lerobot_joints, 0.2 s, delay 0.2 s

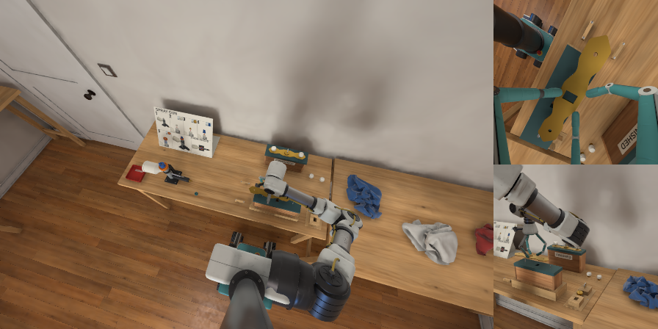R joints 47 28 -73 123 55 -104 84, 413 -21 173, 0 0 -100, 100 1 0, 48, tips 0 -34 176, 24 14 176, -25 14 176. Torso joints 521. Base. Camera 36 4 1246, 43 12 -89, 27 -96 -1
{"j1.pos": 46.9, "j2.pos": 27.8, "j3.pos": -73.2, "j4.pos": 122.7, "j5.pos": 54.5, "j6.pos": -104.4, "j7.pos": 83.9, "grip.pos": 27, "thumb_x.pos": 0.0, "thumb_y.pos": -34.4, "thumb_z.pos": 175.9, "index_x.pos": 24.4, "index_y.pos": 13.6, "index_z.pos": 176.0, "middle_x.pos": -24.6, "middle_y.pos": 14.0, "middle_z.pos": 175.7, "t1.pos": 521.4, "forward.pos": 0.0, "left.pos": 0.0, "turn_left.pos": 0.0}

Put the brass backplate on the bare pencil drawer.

{"j1.pos": 47.2, "j2.pos": 26.8, "j3.pos": -73.4, "j4.pos": 122.2, "j5.pos": 54.6, "j6.pos": -105.0, "j7.pos": 84.4, "grip.pos": 19, "thumb_x.pos": 0.0, "thumb_y.pos": -20.5, "thumb_z.pos": 171.3, "index_x.pos": 21.1, "index_y.pos": 4.1, "index_z.pos": 173.0, "middle_x.pos": -19.9, "middle_y.pos": 4.1, "middle_z.pos": 172.6, "t1.pos": 521.5, "forward.pos": -12.3, "left.pos": -53.9, "turn_left.pos": 0.0}
